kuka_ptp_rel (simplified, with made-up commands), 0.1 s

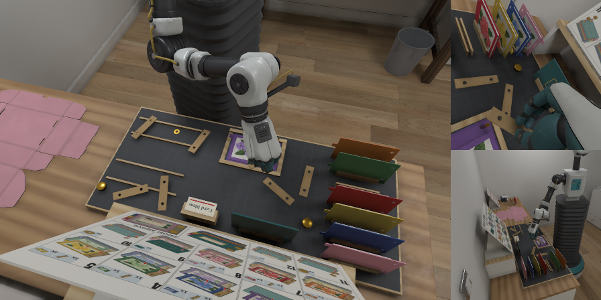R joints 12 24 101 8 -86 34, 470 -400 107, -9 6 -99, 84 -53 -11, 5, tips 15 35 124, 23 53 124, 6 58 126, -10 42 57, -21 41 52. Torso joints 428. Base. Camera 621 -739 725, -34 41 -85, 80 60 -3

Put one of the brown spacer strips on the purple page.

PTP_REL {A1 -1.03, A2 0.65, A3 1.39, A4 2.33, A5 1.25, A6 -2.26}
GRIP(0.0)
